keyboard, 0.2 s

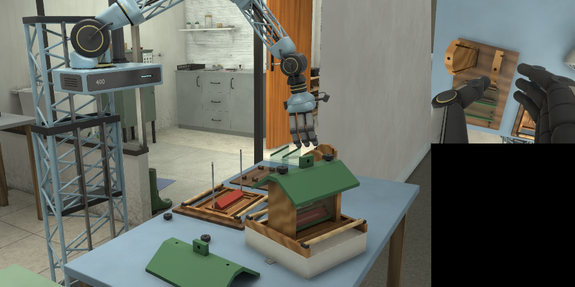R 332 399 1575, 20 98 -7, -40 1 -91, 46, tips 0 -36 175, 30 34 178, 0 34 178, -30 33 178. Base. Camera 609, -1 25 97, 100 3 0

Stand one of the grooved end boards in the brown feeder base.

> d15 f8 w6 i1 e5 j7
